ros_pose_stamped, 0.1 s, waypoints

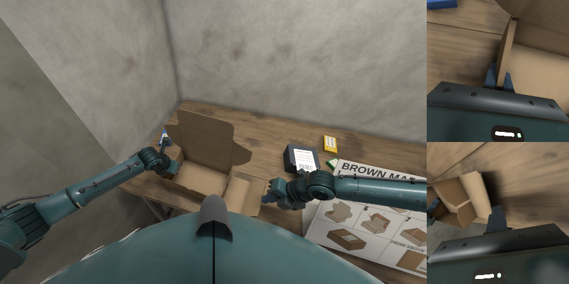R 343 -186 62, 18 45 -88, -34 -81 -48, 0. L 500 167 28, 42 -17 -89, -38 -92 -1, 9. Base. Head 0 48. Camera 105 -1 631, 67 0 -74, 0 -100 0
right_pose: {position: {x: 0.3429, y: -0.1863, z: 0.0621}, orientation: {x: -0.949, y: 0.191, z: -0.047, w: 0.244}}
right_gripper: {position: 0.0000}
left_pose: {position: {x: 0.5003, y: 0.1668, z: 0.0283}, orientation: {x: 0.953, y: -0.190, z: 0.231, w: 0.043}}
left_gripper: {position: 0.0092}
base: {forward: 0.0000, left: 0.0000, turn_left: 0.000}
head: {pan: 0.002, tilt: 0.837}

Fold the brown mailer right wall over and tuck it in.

right_pose: {position: {x: 0.3528, y: -0.1632, z: 0.0611}, orientation: {x: -0.953, y: 0.191, z: -0.039, w: 0.232}}
left_pose: {position: {x: 0.4991, y: 0.1643, z: 0.0205}, orientation: {x: 0.953, y: -0.193, z: 0.229, w: 0.045}}
left_gripper: {position: 0.0069}
base: {forward: 0.0004, left: -0.0007, turn_left: 0.001}
head: {pan: 0.000, tilt: 0.837}
